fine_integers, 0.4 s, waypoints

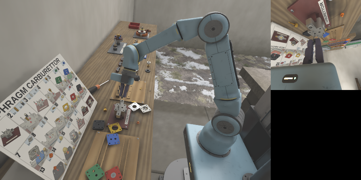R 541 -35 111, 12 49 -87, -97 24 1, 7. Camera 453 536 579, 5 -80 -60, -99 -12 8
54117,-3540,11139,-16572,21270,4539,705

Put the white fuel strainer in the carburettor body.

55243,-892,9566,-17395,20795,4788,706
